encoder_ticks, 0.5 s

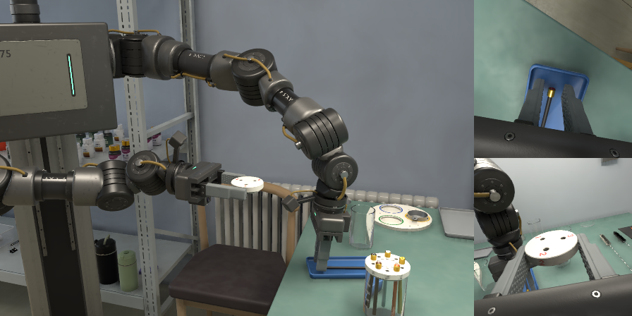R joints 52 -17 -84 65 26 -29 -137, 599 310 1065, 74 67 -3, 67 -74 3, 59. L joints 86 33 -125 41 -63 30 -13, 614 476 875, -4 -9 -100, -89 46 0, 24. Torso joints 799. Camera 1279 -42 1349, -86 42 -28, 45 89 -2
2642,1857,1088,2793,2340,1713,485,59,3023,2422,631,2509,1336,2388,1900,24,799

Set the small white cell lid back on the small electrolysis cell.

2643,1857,1089,2794,2340,1712,485,49,3148,2485,712,2670,1208,2323,2053,24,799
